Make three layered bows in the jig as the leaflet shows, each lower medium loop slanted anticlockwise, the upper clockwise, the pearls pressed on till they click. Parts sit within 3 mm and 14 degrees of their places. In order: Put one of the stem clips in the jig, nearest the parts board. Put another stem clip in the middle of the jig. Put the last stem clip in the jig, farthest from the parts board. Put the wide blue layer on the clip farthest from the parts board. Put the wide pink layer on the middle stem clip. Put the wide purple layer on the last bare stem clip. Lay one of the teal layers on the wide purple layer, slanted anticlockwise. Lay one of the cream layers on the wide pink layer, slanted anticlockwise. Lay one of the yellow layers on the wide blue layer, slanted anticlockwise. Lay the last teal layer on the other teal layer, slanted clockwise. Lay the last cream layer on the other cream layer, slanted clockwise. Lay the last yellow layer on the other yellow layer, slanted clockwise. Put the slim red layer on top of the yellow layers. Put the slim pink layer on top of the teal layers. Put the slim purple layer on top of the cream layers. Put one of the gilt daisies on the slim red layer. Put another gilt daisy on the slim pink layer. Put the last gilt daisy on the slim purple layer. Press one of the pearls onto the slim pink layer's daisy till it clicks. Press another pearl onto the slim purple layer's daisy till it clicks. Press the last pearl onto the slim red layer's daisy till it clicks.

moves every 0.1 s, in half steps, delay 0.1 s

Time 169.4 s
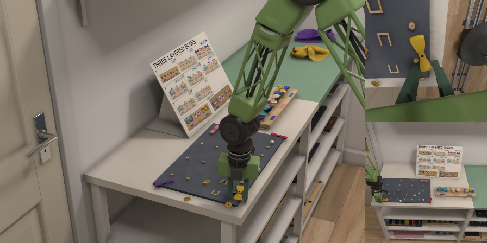C527 R533730571500600499597500475032e571560545

hold
hold
hold
hold
R500486500
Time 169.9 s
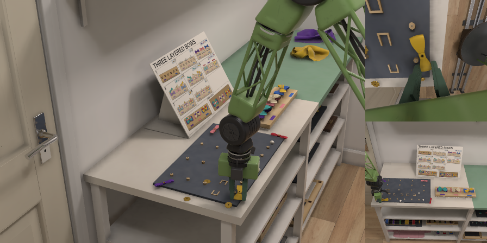C527 R533730571500600499597500475024e571560545

R503472505
R512466532500504500500
R523470562500508500500
R532474585500510500500
R535482595500510500500
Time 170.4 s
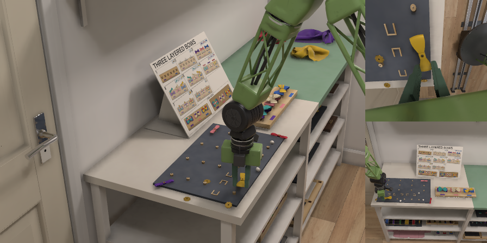C527 R537722580499600499596500471024e577557546

R537490598502512499500
R537490598502512499500
R537490598502510499500
R537490598500510500500
R537490598500510500500
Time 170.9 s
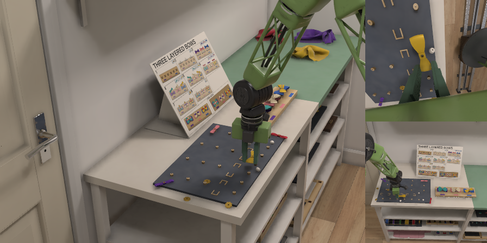C527 R547719608500600499592500461024e587558560

R535490599502512499500
R535492599502512499500
R537492598502510499500
R537492598500510500500
R536492596500510500500
